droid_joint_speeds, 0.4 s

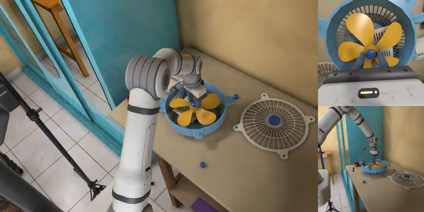R joints -22 39 97 0 44 -149, 586 211 99, 1 1 -100, 16 99 1, 37. Torso joints 521. Camera 20 -334 1095, 36 51 -78, 68 -72 -16

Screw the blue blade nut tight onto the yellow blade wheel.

[0.00, 0.00, 0.00, 0.00, 0.00, -0.23, 0.66, 0.000]
